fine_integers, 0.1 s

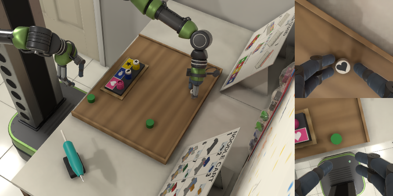R 310 -129 135, 25 -4 -97, -15 -99 0, 36, tips 0 -27 146, 12 26 146, -12 26 146. L 699 125 36, -2 3 -100, 44 -90 -4, 30, tips 0 24 146, 12 -23 147, -12 -23 146. Base. Camera 962 -787 1201, -28 54 -80, 87 50 3
30977,-12870,13549,30910,-2394,3982,3572,0,-2685,14554,1151,2600,14647,-1152,2593,14646,69853,12522,3590,-30265,-7066,155,2984,0,2423,14561,1152,-2266,14664,-1151,-2275,14626,0,0,0

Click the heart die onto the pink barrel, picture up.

31012,-12870,13533,30910,-2394,3975,3591,0,-2696,14559,1152,2612,14646,-1151,2604,14645,69838,12539,3526,-30257,-7062,165,2466,0,1924,14561,1152,-1766,14664,-1152,-1875,14626,1,-2,1
